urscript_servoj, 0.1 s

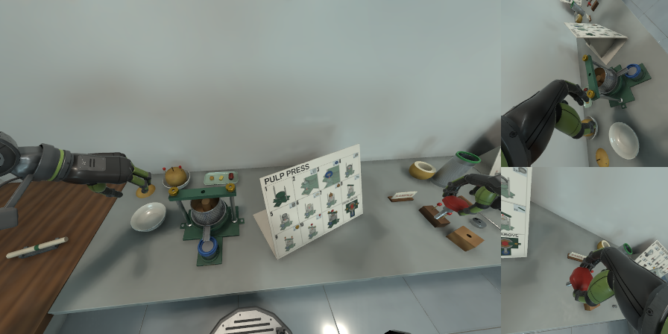R joints 97 109 -95 96 83 -55 7, 341 -637 214, 1 -1 -100, 94 -34 1, 45, tips 15 16 124, 24 75 125, 6 76 125, -10 43 56, -22 42 51. L joints 101 84 -87 123 106 -60 -39, 402 275 290, 30 9 -95, -31 95 -1, 42, tips 16 -18 124, 24 -75 125, 7 -75 125, -10 -40 66, -22 -39 60. Torso joints 451. Base. Camera 103 -8 625, 73 -6 -68, -8 -100 0
servoj([1.6991, 1.9054, -1.6522, 1.6669, 1.4507, -0.9623, 0.1303]) # right
rq_move(136) # right
set_thumb([0.015, 0.016, 0.124]) # right
set_index([0.024, 0.075, 0.125]) # right
set_middle([0.006, 0.076, 0.125]) # right
set_ring([-0.010, 0.043, 0.056]) # right
set_little([-0.022, 0.042, 0.051]) # right
servoj([1.7672, 1.4650, -1.5213, 2.1524, 1.8436, -1.0540, -0.6821]) # left
rq_move(143) # left
set_thumb([0.016, -0.018, 0.124]) # left
set_index([0.024, -0.075, 0.125]) # left
set_middle([0.007, -0.075, 0.125]) # left
set_ring([-0.010, -0.040, 0.066]) # left
set_little([-0.022, -0.039, 0.060]) # left
set_torso([0.451])
set_base([0.000, 0.000, 0.0000])

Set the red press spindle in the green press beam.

servoj([1.6967, 1.9044, -1.5954, 1.7970, 1.4479, -1.0251, 0.1810]) # right
rq_move(176) # right
set_thumb([0.016, 0.034, 0.121]) # right
set_index([0.023, 0.066, 0.124]) # right
set_middle([0.006, 0.067, 0.123]) # right
set_ring([-0.010, 0.042, 0.056]) # right
servoj([1.7701, 1.4858, -1.5133, 2.1433, 1.8904, -1.0713, -0.7801]) # left
set_thumb([0.016, -0.017, 0.124]) # left
set_middle([0.006, -0.076, 0.125]) # left
set_ring([-0.010, -0.040, 0.065]) # left
set_little([-0.021, -0.039, 0.060]) # left
set_torso([0.450])
set_base([0.000, 0.000, -0.0002])
